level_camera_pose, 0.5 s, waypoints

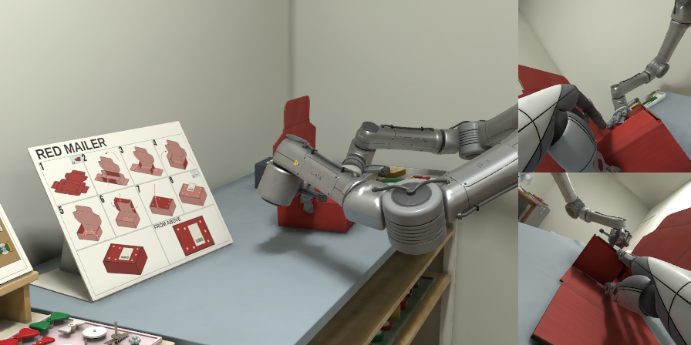R 226 513 1946, -24 84 -49, -33 -55 -77, 61, tips 26 88 116, 38 161 96, 6 170 106, -25 160 101. L 129 411 1686, 24 71 66, -23 70 -67, 38, tips 12 -11 134, 16 -83 134, 7 -47 77, -11 -44 69. Camera 1259, 0 21 98, 100 0 0
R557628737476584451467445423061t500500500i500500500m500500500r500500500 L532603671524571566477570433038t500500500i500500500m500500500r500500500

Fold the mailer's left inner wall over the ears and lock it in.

R557631736479586453465448422060i501500498m500500499r500488513 L533600675524571566477570433047t500504498i500490500m500500504r500501502
